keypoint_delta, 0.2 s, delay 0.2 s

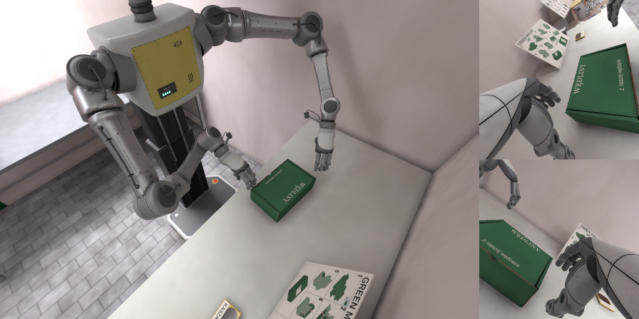R -11 768 522, 25 94 -23, 69 -34 -64, 66, tips 12 10 134, 25 92 136, 6 91 136, -11 92 131. L 312 767 626, 0 100 0, 12 0 99, 92, tips 10 3 134, 25 -105 136, 6 -105 135, -12 -106 132. Base. Camera 1723, -4 77 64, 100 5 0

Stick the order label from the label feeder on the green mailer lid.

R500500501504498498498501504t499500500i500499500m500499500r500500500 L501500501500500505499501496t500500500i500500500m500500500r500500500 B502489500
